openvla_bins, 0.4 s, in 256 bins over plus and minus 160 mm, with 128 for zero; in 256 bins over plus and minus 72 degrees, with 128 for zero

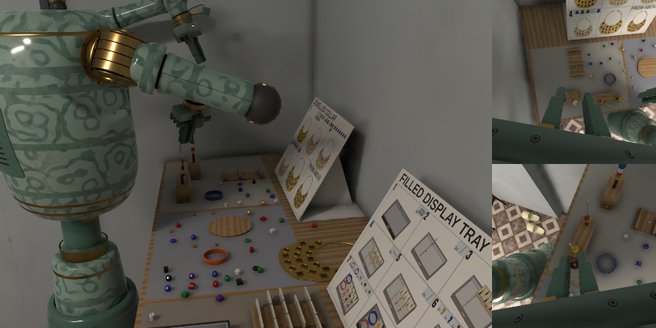R -182 -77 1438, -27 71 65, 78 -23 58, 13. L -153 -352 1617, 41 89 20, -24 32 -92, 26. Base. Camera 591, -4 -95 -32

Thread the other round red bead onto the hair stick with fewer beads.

120 129 134 128 127 128 22 128 128 128 128 128 128 61 128 128 128
